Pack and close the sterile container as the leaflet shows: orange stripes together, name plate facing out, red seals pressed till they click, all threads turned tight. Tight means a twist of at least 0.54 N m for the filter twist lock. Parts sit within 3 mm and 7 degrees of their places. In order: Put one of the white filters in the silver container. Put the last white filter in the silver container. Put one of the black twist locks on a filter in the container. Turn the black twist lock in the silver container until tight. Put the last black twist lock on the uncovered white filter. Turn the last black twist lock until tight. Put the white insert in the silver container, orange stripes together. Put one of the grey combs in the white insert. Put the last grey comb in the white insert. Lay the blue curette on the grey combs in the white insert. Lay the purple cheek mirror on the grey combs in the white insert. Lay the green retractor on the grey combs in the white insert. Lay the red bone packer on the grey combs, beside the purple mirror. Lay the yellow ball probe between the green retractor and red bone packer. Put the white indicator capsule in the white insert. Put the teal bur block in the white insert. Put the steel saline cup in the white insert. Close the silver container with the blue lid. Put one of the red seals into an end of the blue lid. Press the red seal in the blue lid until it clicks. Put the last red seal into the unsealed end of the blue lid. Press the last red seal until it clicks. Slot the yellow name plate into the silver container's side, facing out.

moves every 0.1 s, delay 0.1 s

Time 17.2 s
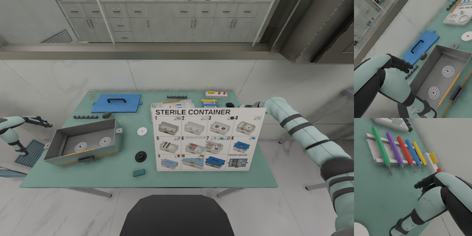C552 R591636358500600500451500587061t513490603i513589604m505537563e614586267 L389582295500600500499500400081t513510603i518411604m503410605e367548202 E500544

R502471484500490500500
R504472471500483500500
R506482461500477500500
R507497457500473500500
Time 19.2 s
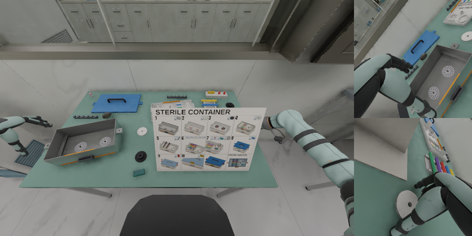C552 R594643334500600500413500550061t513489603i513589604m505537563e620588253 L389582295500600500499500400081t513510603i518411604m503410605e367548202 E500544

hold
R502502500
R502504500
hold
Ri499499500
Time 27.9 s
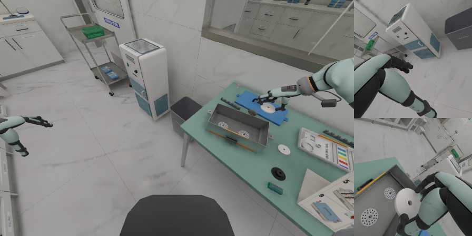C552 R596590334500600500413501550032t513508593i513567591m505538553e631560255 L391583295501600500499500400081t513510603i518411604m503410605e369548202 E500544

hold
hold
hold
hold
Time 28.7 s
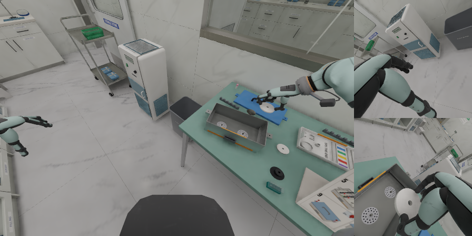C552 R594590334500600500413500550032t513508593i513567591m505538553e629560255 L389582295500600500499500400081t513510603i518411604m503410605e367548202 E500544

R498516498500492500500
R498524498500488500500
R498529497500485500500
R498532497500483500500
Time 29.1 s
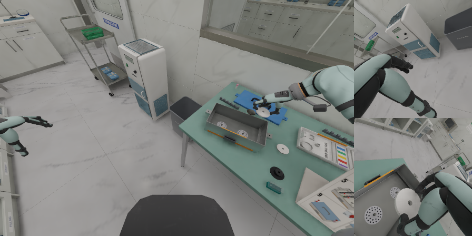C552 R594599334500600500407500537032t513508593i513567591m505538553e628564257 L389582295500600500499500400081t513510603i518411604m503410605e367548202 E500544

R498533497500483500500
R497532497501484500500
R497529497501485499500
R498523498500488499500
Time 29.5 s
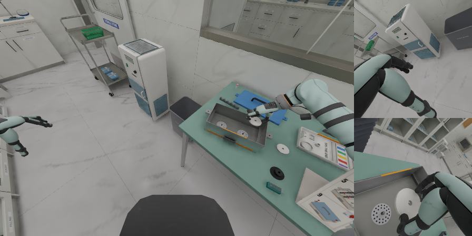C552 R593614333500600500401500512032t513508593i513567591m505538553e623573261 L389582295500600500499500400081t513510603i518411604m503410605e367548202 E500544

R499516499500492500500
R499508498500496500500
hold
hold
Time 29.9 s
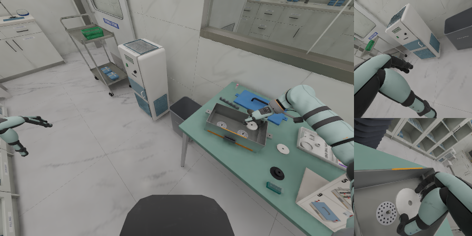C552 R592621333500600500400500501032t513508593i513567591m505538553e621577263 L389582295500600500499500400081t513510603i518411604m503410605e367548202 E500544

hold
hold
R499508502499500499500
R498519503497500498500
R499525502
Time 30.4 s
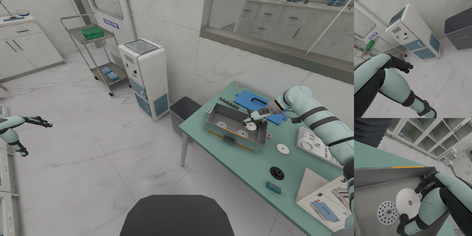C552 R592623334501600498400501502032t513508593i513567591m505538553e620578264 L389582295500600500499500400081t513510603i518411604m503410605e367548202 E500544

R500528500
R500527499
R500524499
R500517499
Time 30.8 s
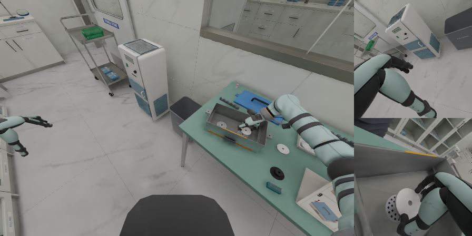C552 R591636334501600497400501502032t513508593i513567591m505538553e616584266 L389582295500600500499500400081t513510603i518411604m503410605e367548202 E500544

R500510499
R500504499
hold
hold
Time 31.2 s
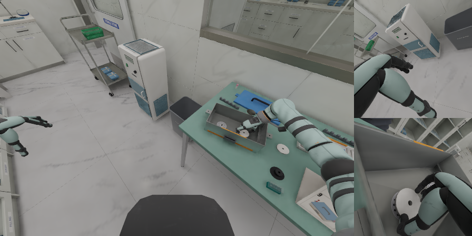C552 R592640334502600497400502502032t513507593i513567591m505538553e614586266 L389582295500600500499500400081t513510603i518411604m503410605e367548202 E500544

R500501499t500512498i502490496
R500503499t500514498i502488496
R501504499
R501506499
R501507499
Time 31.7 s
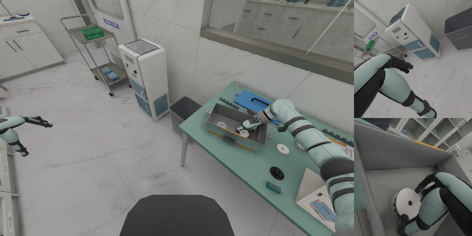C552 R592641334502600497400502502033t513507593i513567590m505538553e614587267 L390582295500600500499500400081t513510603i518411604m503410605e367548202 E500544

R501508499
R501507499
R501507499
R501507499
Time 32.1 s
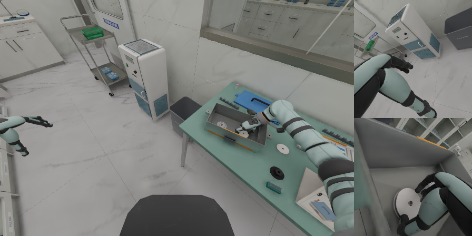C552 R592643334502600497400502502033t513507593i514566590m505538553e613587267 L390582296500600500499500400081t513510603i518411604m503410605e367548203 E500544

R501508499
R501509499
R501510499t501514498i501489499
R502510499
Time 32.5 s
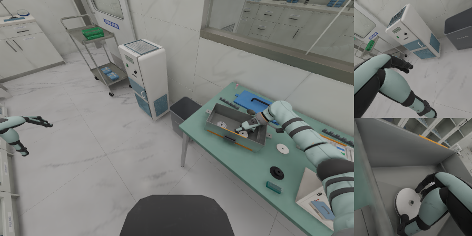C552 R592643335502600498400502502033t513507592i514567590m505538553e613588268 L390583296500600500499500400081t513510603i518411604m503410605e367548203 E500544

R502510499
Rt501509500i501491499
Rt500505500i500495500m500499501
Rm500499503
hold
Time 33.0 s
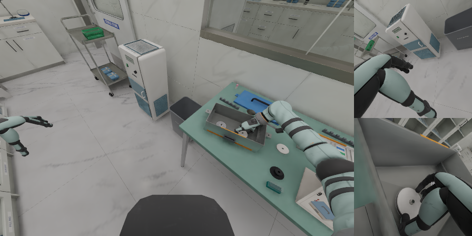C552 R592644335502600498400502502032t512508591i513569590m505537554e613588268 L390583296501600500499500400081t513510603i518411604m503410605e368548203 E500544

hold
Rm500500502
R502508498t500502500i500496500m500500501
R502503498t500501500i500499500m500500499
R502500499t501499501i500500502
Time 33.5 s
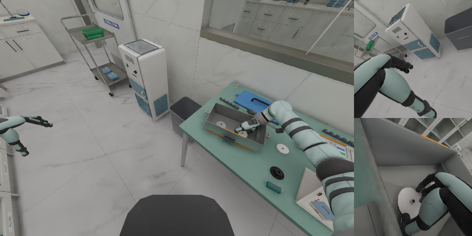C552 R592643335502600498400502502032t512509591i513570590m505537557e613588268 L390582296500600500499500400081t513510603i518411604m503410605e367548203 E500544

R502498499t501498502i500501503m500500499
R501496499t500497503i500502504
R501495498t499497503i500503504
R501495499t499494507i500508510m500500502
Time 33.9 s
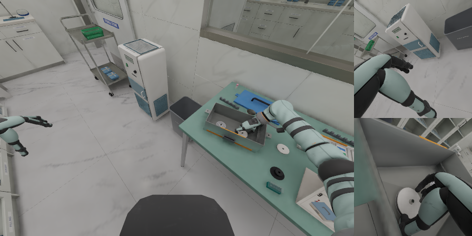C552 R591642334502600497400502502035t513507594i513572593m505537556e613587266 L389582295500600500499500400081t513510603i518411604m503410605e367548202 E500544

R500494499t500492510i500506511m500500504
R500492499t501493508m500500505
R500490499i500502503m500500504
R500487499t500499501
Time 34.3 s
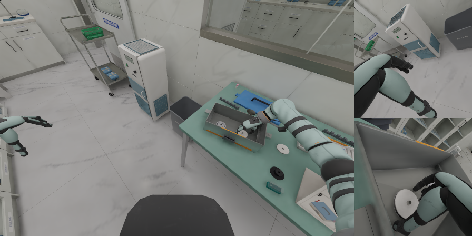C552 R592640334502600497400502502048t513498604i513579605m505537560e614586266 L389582295500600500499500400081t513510603i518411604m503410605e367548202 E500544

R500486499m500500502
R500487499
hold
hold
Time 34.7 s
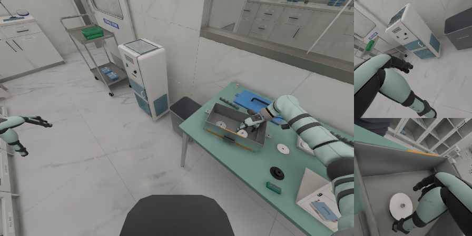C552 R591635334502600497400502502049t512498604i512581605m505537562e616584266 L389582295500600500499500400081t513510603i518411604m503410605e367548202 E500544

hold
hold
R500498499e505488503
Re509478504
R500499499e508477505
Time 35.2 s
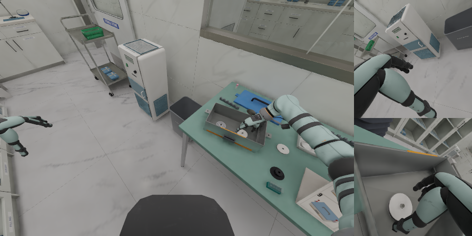C552 R591635334502600497400502502049t512498604i512581605m505537563e617582266 L389582295500600500499500400081t513510603i518411604m503410605e367548202 E500544

Re506478506
Re505479506
Re503483505
hold
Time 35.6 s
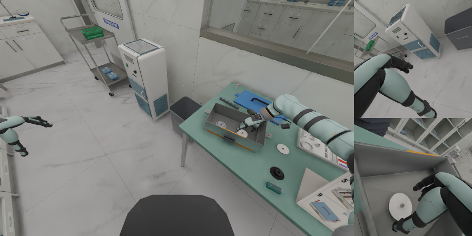C552 R591635334502600497400502502049t512498604i512581605m505537563e620572268 L389582295500600500499500400081t513510603i518411604m503410605e367548202 E500544

hold
hold
R501486499
R501473499t500497500i500503500
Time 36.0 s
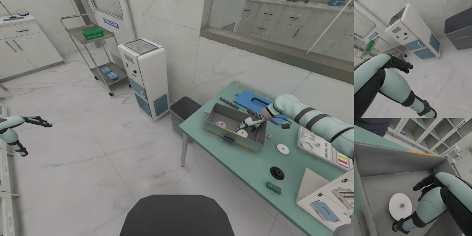C552 R591635334502600497400502502049t512498604i512581605m505537563e620569269 L389582295500600500499500400081t513510603i518411604m503410605e367548202 E500544

R505463502500505500500t500492499i500508499
R511458507500511500500
R519467511500519500500
R525480515500526500500
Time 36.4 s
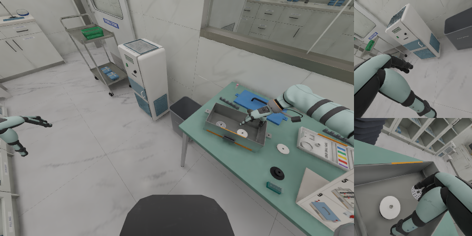C552 R594620335502600497401502510058t512491603i512588604m505537563e623562267 L389582295500600500499500400081t513510603i518411604m503410605e367548202 E500544

R527488515501529501500
R526492512501530500500e507489489
R525494509501530500500e507487489
R523495508501529500500
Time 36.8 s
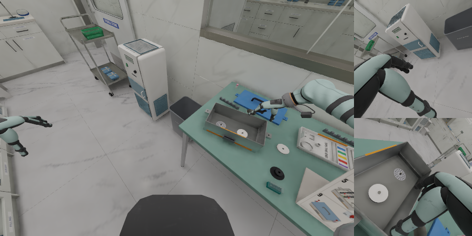C552 R605614342500600497414502550060t512490603i512587604m505537563e626557262 L389582295500600500499500400081t513510603i518411604m503410605e367548202 E500544

R522497505501529500500
R521497503501530499500
R520498501501530499500
R519498498501529500500
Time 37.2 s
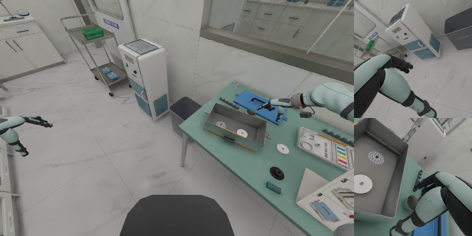C552 R615613345499600498445501584060t512490603i512588604m505537563e629552257 L389582295500600500499500400081t513510603i518411604m503410605e367548202 E500544

R518498496500529500500
R516498494500529500500
R515498491501529500500
R515499489501530499500
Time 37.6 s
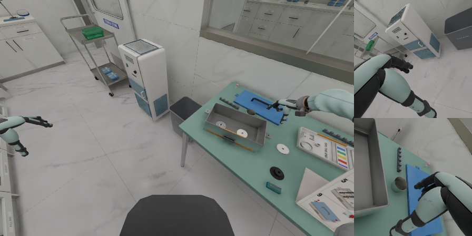C552 R623613344499600499487501599060t512490603i512588604m505537563e630545252 L389582295500600500499500400081t513510603i518411604m503410605e367548202 E500544

R514499487500530499500
R513499485500530500500
R511499482500530500500
R511500480500530500500
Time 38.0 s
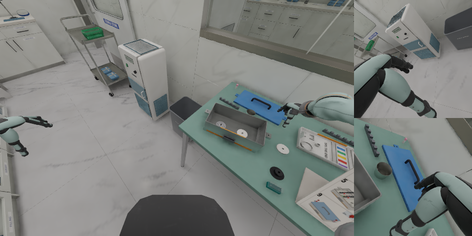C552 R630613338499600500532500595060t512490603i512588604m505537563e631541248 L389582295500600500499500400081t513510603i518411604m503410605e367548202 E500544

R509501478500530500500
R508502476500530499500
R507503473500530499500
R506506471500530500500
